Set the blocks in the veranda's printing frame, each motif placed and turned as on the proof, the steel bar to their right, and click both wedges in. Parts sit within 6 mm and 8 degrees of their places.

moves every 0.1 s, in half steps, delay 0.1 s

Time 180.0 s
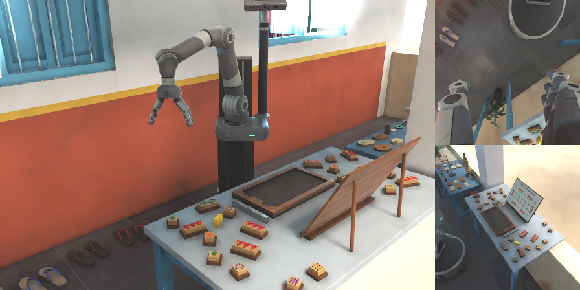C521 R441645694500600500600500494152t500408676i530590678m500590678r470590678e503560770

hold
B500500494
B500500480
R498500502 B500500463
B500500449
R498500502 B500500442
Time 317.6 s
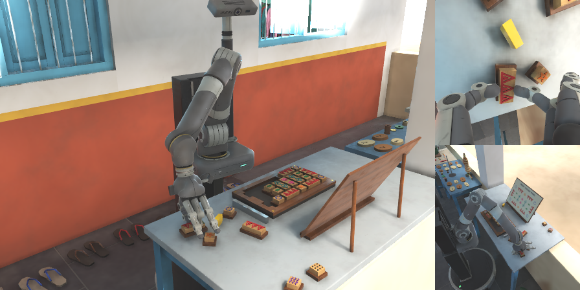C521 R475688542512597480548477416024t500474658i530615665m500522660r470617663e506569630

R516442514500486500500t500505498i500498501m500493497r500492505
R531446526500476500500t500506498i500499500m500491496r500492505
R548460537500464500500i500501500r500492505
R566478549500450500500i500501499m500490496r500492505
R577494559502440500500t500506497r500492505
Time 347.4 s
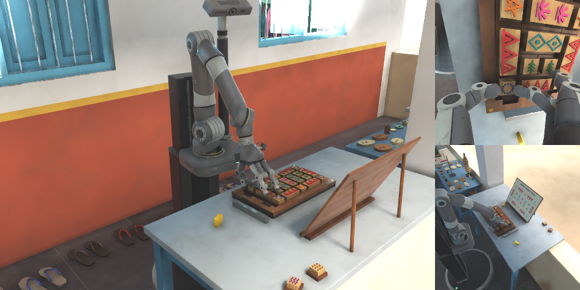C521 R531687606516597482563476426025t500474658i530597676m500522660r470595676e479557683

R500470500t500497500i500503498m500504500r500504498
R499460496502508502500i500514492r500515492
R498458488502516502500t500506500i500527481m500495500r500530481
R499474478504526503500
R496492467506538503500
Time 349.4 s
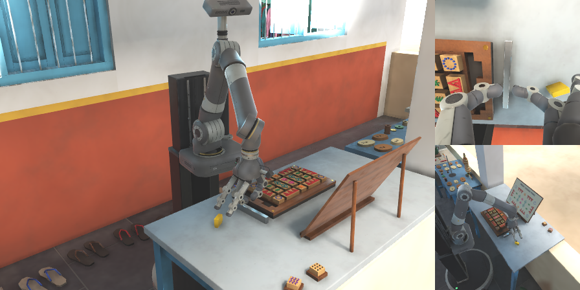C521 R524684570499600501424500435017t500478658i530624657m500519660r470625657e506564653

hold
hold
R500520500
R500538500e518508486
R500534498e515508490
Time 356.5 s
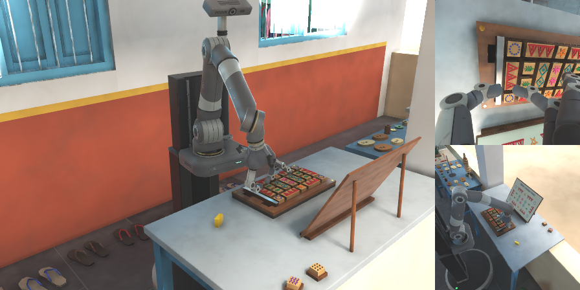C521 R541677589518597516571476566018t500478658i530615665m500519661r470618662e496561658

R590500518495486505500i500508493
R600500519495484505500
R604500520496484503500r500502499
R606500520494484503500
R606500522494484503500i500501499e552516491
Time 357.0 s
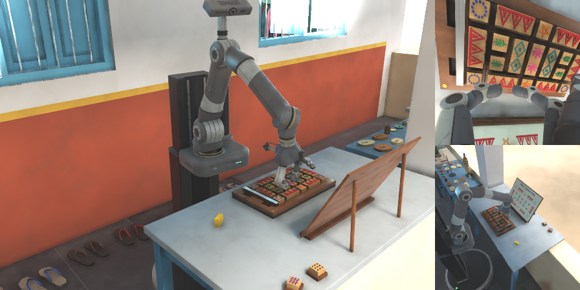C521 R567678594511598514562482576018t500478658i530624658m500519660r470624657e505563654

R608500522494482503500
R608500521494482503500
R604500520494484503500
R604500522492484503500
R600500521492484501500
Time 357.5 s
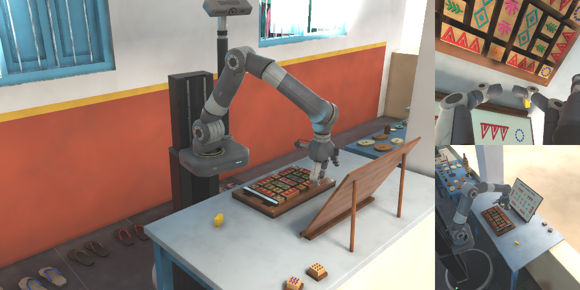C521 R597677600504599509550490586018t500478658i530625657m500519660r470625657e521570650

R594500519494486501500
R577500514496488501500
R561504512496490499500
R541514510496494499500
R526524505498496500500
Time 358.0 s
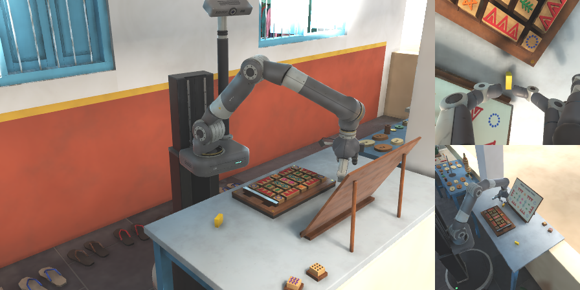C521 R619678604501600505539495592018t500478658i530625657m500519660r470625657e535579648

R512520502
R502510500
hold
R500500500
hold
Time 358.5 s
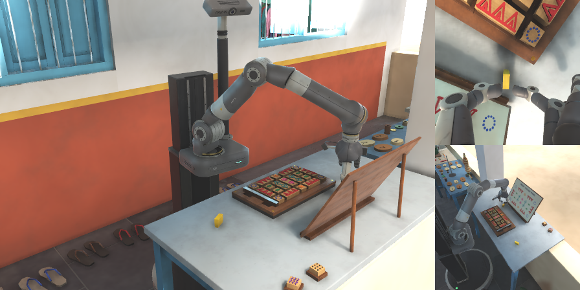C521 R621682605501600504538495592018t500478658i530625657m500519660r470625657e538581647

hold
R500518500
R500534500
R500532500
R500520500t500504500m500496500
R498510500t500505500m500495500
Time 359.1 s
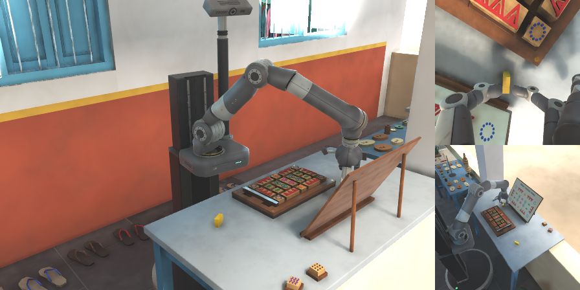C521 R621687605501600505538495592018t500478658i530625657m500519660r470625657e540583646

Rt500505500
R500500500t500504500m500495500
Rt500504500m500495500
Rt500499500m500499500
Rt500502498i500497503m500495497r500497502
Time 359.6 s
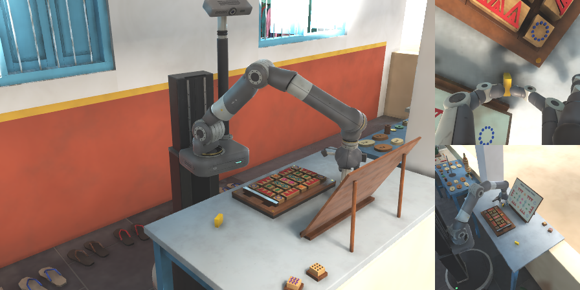C521 R621689605501600504538495592008t500483658i530625657m500514661r470625657e540583646

Rt500502497i500493506m500494496r500495505
Rt500504498i500493506m500494497r500493506
R500498500i500494505r500493506
R500486500t500505498i500494504m500493497
R498470498i500494504m500492496r500496503
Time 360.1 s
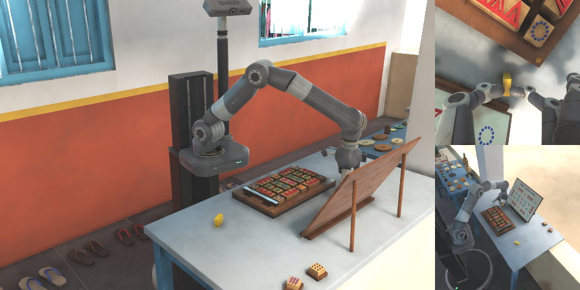C521 R621689605501600504538495592008t500482658i530618662m500514660r470618663e540583646

R492452497498508500500t500505497i500495504r500497502
R486442496500518500500t500506497i500494504m500490495r500497502
R475444493500532500500i500494504r500496503
R463456487500546500500t500507496i500496502m500489494r500495503
R450476483502562500500t500508496i500495503m500488494r500495503
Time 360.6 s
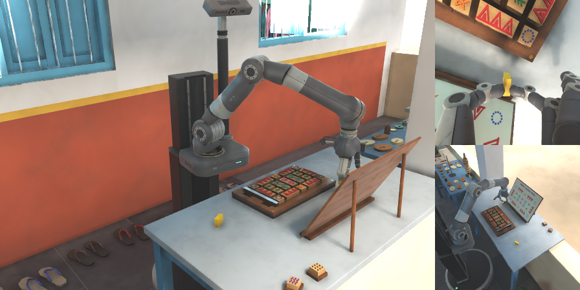C521 R618676603502600503551496586008t500483658i530609669m500514660r470613667e535578649

R440492480502574500500i500495503m500487493r500496503e473474525
R434500477500582502500t500509495i500494503r500494503
R430498477500588502500i500495503m500486492
R429498476500590500500i500495502m500485491r500497502
R429500474500590500500t500510495i500496502m500484491r500494503
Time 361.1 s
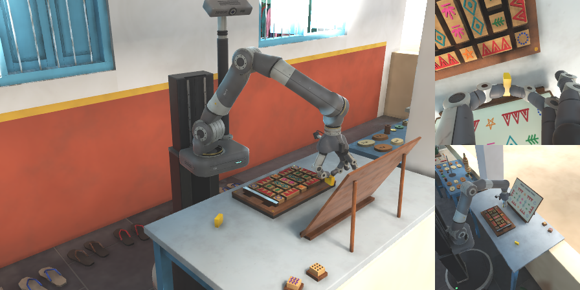C521 R602673598504600501595496530007t500483658i530602673m500514661r470604672e526571656

R429500476500590502500t500510494i500496502r500493503
R430500477500588502500i500497502r500496502
R430498477500588500500i500497502m500484490r500496502
R429500476500590500500
R429500476500590500500
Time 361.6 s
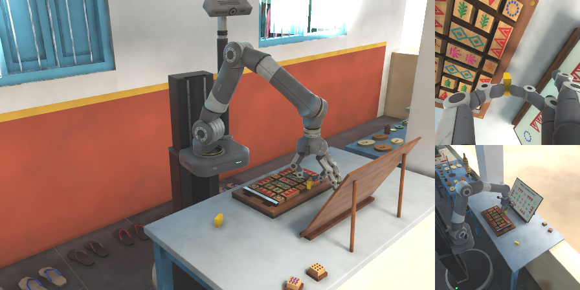C521 R582673591504600497584495446007t500483658i530597676m500514661r470598675e518565661

R430500477500590502500
R431500475502590502500
R431500475500590500500
R429500474500590500500
R429498476500588502500
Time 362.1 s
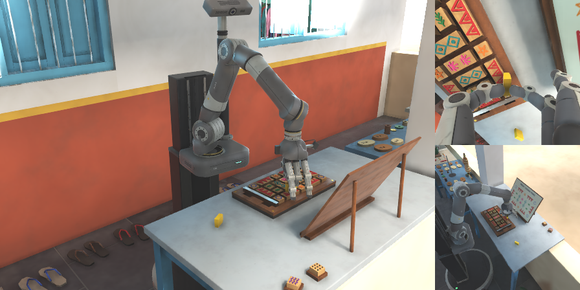C521 R562673584501600496511496401007t500483658i530596676m500514661r470596676e513563663

R434500477500584502500e499498504
R440500478500578500500e504500503
R448500483500566500500
R457502486500552502500
R473512490500536502500
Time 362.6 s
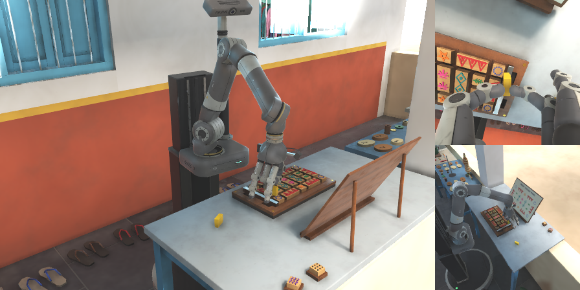C521 R544673578498600497438496421007t500483658i530596676m500514661r470596676e512563664

R485524494500520502500
R493520495500510502500
R498508498
R500502500
hold
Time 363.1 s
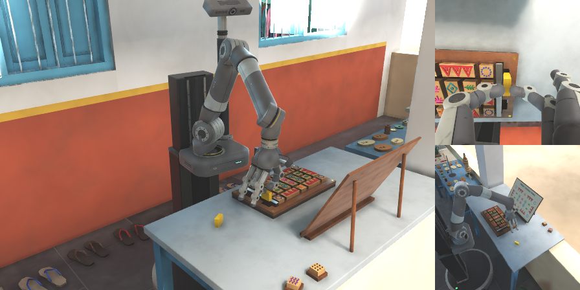C521 R540677577496600498424495435007t500483658i530596676m500514661r470596676e514564662

hold
hold
R502514498505500509500
R504526497512500516500
R509526495512500514500
R504518497509500509500
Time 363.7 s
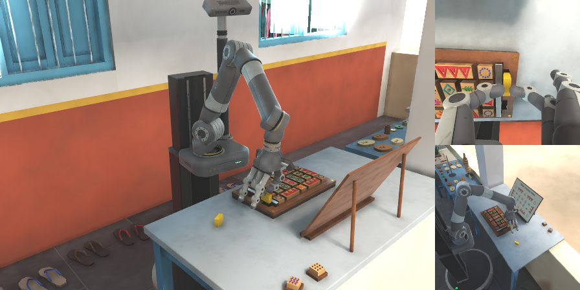C521 R540680576490599502424494435007t500483658i530596676m500514661r470596676e520566659

R500508498
R503504496498500498500
R500504500491500491500
R495504505486500486500
R495508505485500488500
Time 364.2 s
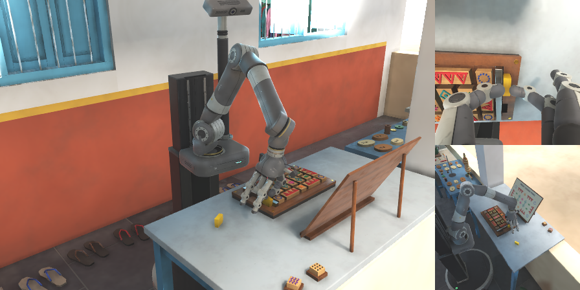C521 R541683576489599503425493435007t500483658i530596676m500513660r470596676e522568657

R496512503489500492500
R498508502
hold
hold
hold
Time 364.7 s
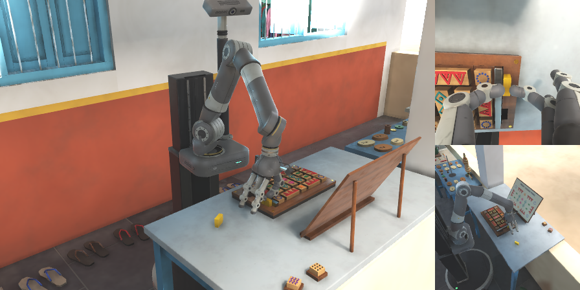C521 R540685576495600495424493435007t500483658i530596676m500514660r470596676e517565661

R498508500t500513492m500479486r500499500
R498514500t500514491i500499500m500478485
R500518500m500477485
R500522500
R500522500
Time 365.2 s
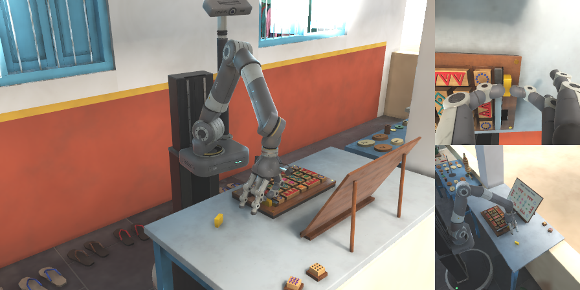C521 R540685576496600495424493435008t500483657i530594676m500514660r470595676e518565660

hold
hold
R500508500
R498498500
R500496500
R500494500
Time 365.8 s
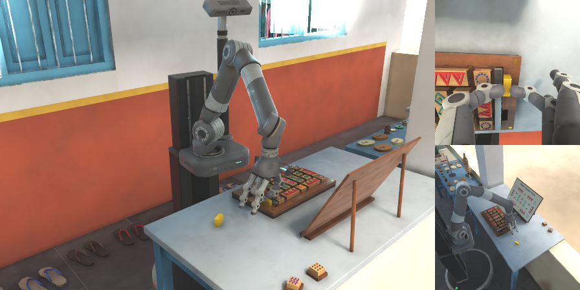C521 R540685576495600495424493435008t500483658i530594676m500514660r470595676e517565660

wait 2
R500498500t500511493m500482489
R500502500t500504498m500494497
R500500500t500499500m500501500
Rt500498500m500502500
R500498500t500496500m500504500
R500496502t500495500i500506497m500506500r500505497
R500484502t500497500i500516491r500516491
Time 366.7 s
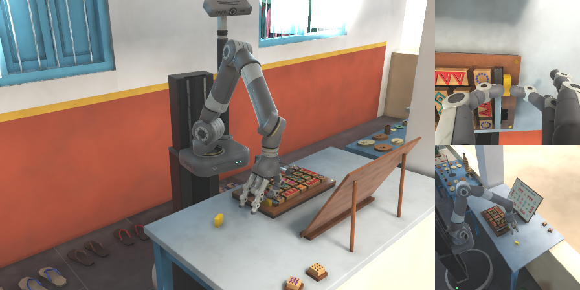C521 R540685576495600495424493435010t500481658i530594676m500515661r470595676e517565660

R498472500i500520488r500517491
R491468495500506500500i500520488r500521487
R481472489500514500500i500516489r500516489
R468482482502522500500i500510492r500511491
R453494476502534500500r500506495
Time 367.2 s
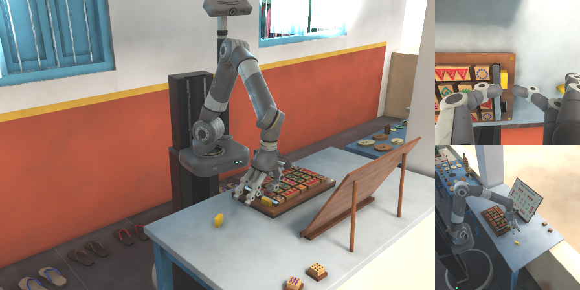C521 R538678575495600495421493439018t500478658i530619662m500520661r470618663e514564662

R434502465500546498500i500503497r500503497
R421502459500556498500i500503497
R413500454500562498500i500503497
R410500452500564500500i500503497
R411500454500564500500
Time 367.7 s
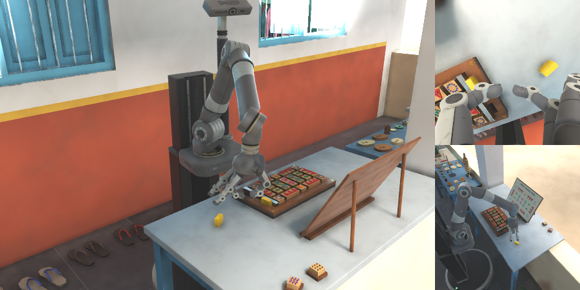C521 R519677566495600499402495481018t500478658i530620661m500520661r470624657e516566656

R417500457500560498500i500503497
R430500462500548500500
R445504471500538500500i500503497
R464516481498526500500i500507494
R477526489498516500500
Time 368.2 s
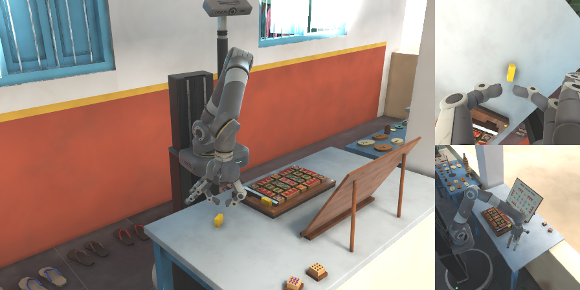C521 R498678555496600502406496533018t500478658i530617663m500520661r470624657e518572643

R489520494
R496510497
R500502502500500502500
R500500502
hold
